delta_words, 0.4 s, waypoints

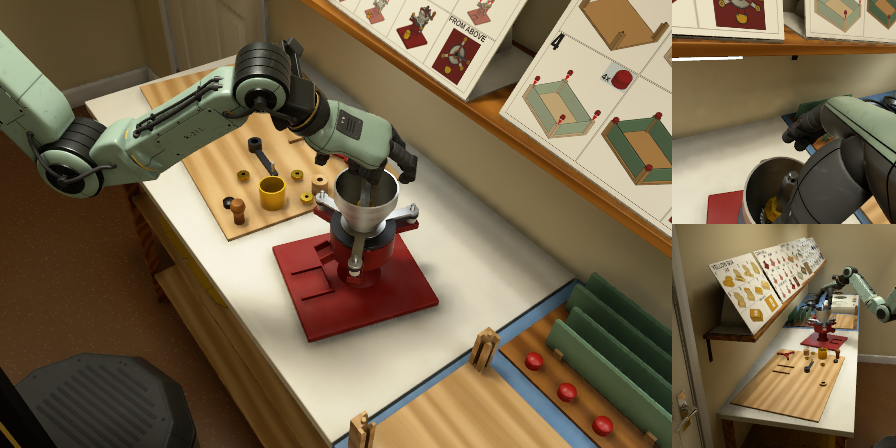R 64 612 740, 9 92 38, 98 -1 -20, 115, tips 19 -13 147, 30 124 149, 8 126 150, -13 50 73. Base. Camera 885, 2 71 70, 100 -3 0

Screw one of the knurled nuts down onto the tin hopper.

R left 48 up 21 away 82 tipnear 1 ccw 14t500500500i500501500m500500500r500499506
